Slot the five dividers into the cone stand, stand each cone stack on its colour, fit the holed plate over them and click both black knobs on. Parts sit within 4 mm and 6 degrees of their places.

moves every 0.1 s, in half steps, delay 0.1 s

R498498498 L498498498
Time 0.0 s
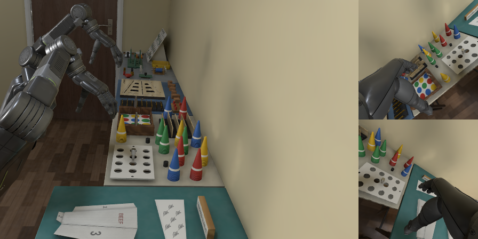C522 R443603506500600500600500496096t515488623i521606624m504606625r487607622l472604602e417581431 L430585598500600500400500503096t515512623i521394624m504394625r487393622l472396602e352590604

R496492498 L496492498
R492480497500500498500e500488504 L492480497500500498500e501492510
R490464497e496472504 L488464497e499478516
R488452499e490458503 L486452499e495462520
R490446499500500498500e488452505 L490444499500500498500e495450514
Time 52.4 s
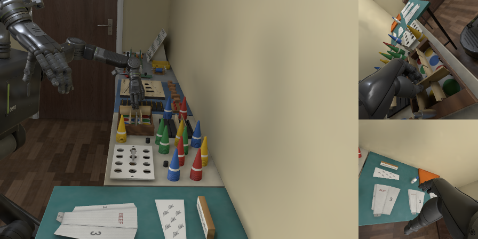C522 R429561439500600500595500468096t515488623i521606624m504606625r487607622l472604602e361562404 L459650649517598496486506599000t513460624i523447625m505446625r490457556l478458551e377587669

L498500496
L498502494500502500500
L498502494500504500500
L498502496500502500500
L496502500
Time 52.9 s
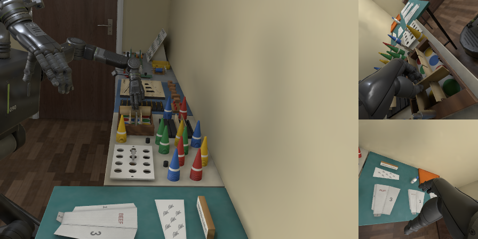C522 R429561439500600500595500468096t515488623i521606624m504606625r487607622l472604602e361562404 L460651649517598496487506599000t513460624i523447625m505446625r490457556l478458551e378587669

L500504502500498504500
L504506500499498508500
L504504498
hold
hold
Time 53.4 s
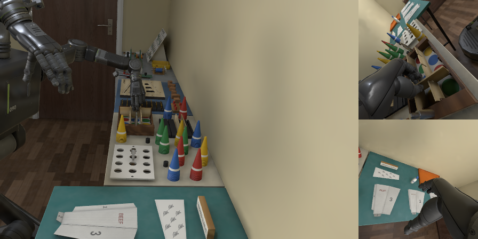C522 R429561439500600500595500468096t515488623i521606624m504606625r487607622l472604602e361562404 L460653649513599496486506599000t513460624i523447625m505446625r490457556l478458551e380589669

hold
L500506498
L500514500t502484494i498508497m500509496
L500512500500500502500t501495498i499503499m500503499
L500504498t500501500i500499500m500499500
Lt500501500i500499500m500499500
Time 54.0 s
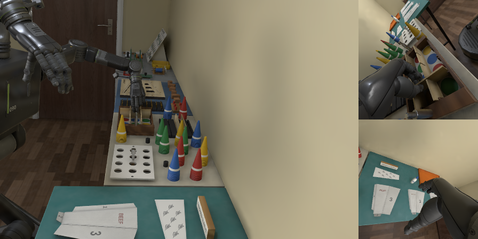C522 R429561439500600500595500468096t515488623i521606624m504606625r487607622l472604602e361562404 L460655649513599496486506599000t514460624i523446625m506446626r490457556l478458551e380590669

Lt500501500i500498500m500498500
Lt500502500i500498500m500498500
Lt500505500i500495500m500495500r500501501l500501501
Lr500500503
Lt501503500r500501504l501502505
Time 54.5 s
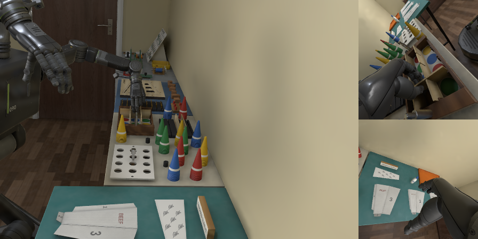C522 R429561439500600500595500468096t515488623i521606624m504606625r487607622l472604602e361562404 L460655649513599496486506599008t513465625i523442625m506441626r490458557l478459551e380590669

Lr500503504l500501503
L500494500r500502506l501501506
L502476500t501500500
L504456498m501500500l501501504
L510448495500496500500r500500502
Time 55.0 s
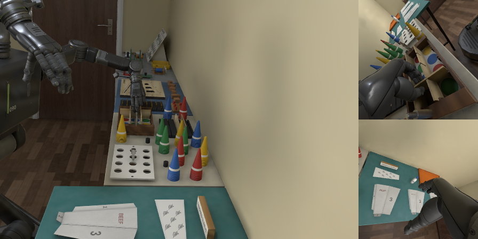C522 R429561439500600500595500468096t515488623i521606624m504606625r487607622l472604602e361562404 L460653649513599496486506599012t514467625i523440625m506439626r490460564l479460558e380590669

L519456491500488500500
L529470488498478502500
L535482486498468502500
L539492485498460502500
L543498483498458502500
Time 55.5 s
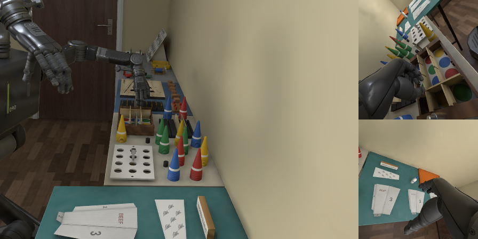C522 R429561439500600500595500468096t515488623i521606624m504606625r487607622l472604602e361562404 L467644647512599497469507595012t515467625i523440625m507440626r490460566l479461559e381590669

L547500481496458502500
L549502482496460502500
L547502483498460502500
L547504483498460500500
L547502483498460500500
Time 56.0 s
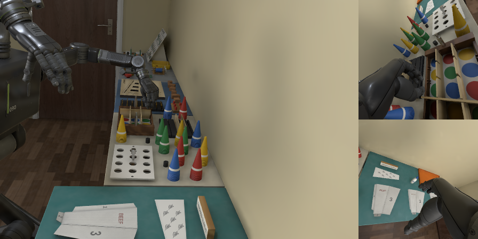C522 R429561439500600500595500468096t515488623i521606624m504606625r487607622l472604602e361562404 L478645644511599499438508578012t515467625i523440625m507440626r490460566l479461559e384593668

L547502481498460502500
L547500483498460502500
L547502481498460502500
L549502482498458502500
L547502481498458502500
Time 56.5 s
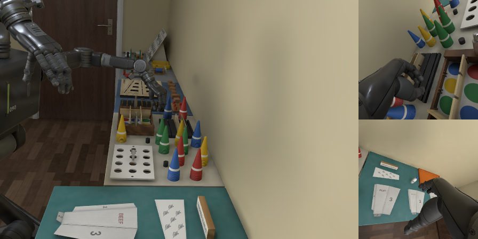C522 R429561439500600500595500468096t515488623i521606624m504606625r487607622l472604602e361562404 L490646640509600500415508552012t515467625i523440625m507440626r490460566l479461559e391599666

L547502483498460502500
L547502483498460500500e537516483
L547502483498458500500
L547502483498458502500
L547502483496458502500
